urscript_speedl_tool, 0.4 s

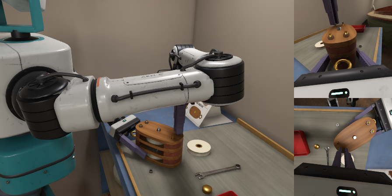R 113 413 731, 0 100 0, -20 0 98, 12. L 24 519 773, 76 31 -57, -60 0 -80, 98. Base. Camera 552, 0 38 93, 100 -1 0

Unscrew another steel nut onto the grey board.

speedl(in_tool([0.001, 0.000, -0.010, 0.00, 0.00, -0.29]), a=5) # right
rq_move(255) # right
speedl(in_tool([0.000, 0.000, 0.000, 0.00, 0.00, 0.00]), a=5) # left
rq_move(79) # left
set_base([0.000, 0.000, 0.000])
